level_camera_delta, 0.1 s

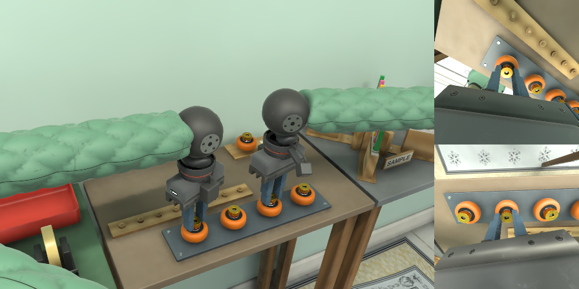R 151 613 690, 0 100 0, -79 0 -62, 24. L -11 612 608, 0 100 0, 66 0 75, 24. Camera 667, 3 57 82, 100 -6 0

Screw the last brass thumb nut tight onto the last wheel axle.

R500501500500560500486 L500501500500560500486
